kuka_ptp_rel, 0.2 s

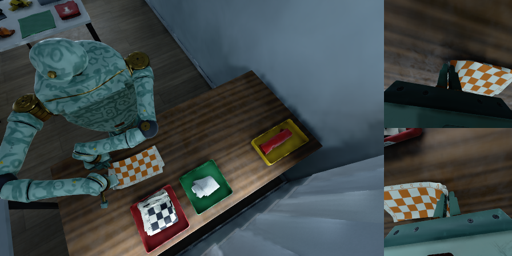R joints 105 34 -111 104 -110 86 43, 465 -148 76, -11 1 -99, -1 -100 -1, 8. L joints 87 -14 -96 90 106 -109 140, 351 -146 75, 10 0 -100, -1 100 0, 5. Torso joints 256. Base. Camera 760 150 1005, -36 21 -91, 50 87 0

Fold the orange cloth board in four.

R: PTP_REL {A1 1.04, A2 -0.79, A3 0.31, A4 -0.13, A5 0.65, A6 1.43, A7 -0.15}
R: GRIP(6.4)
L: PTP_REL {A1 1.05, A2 1.13, A3 0.49, A4 2.25, A5 0.43, A6 -0.03, A7 1.00}
L: GRIP(4.2)
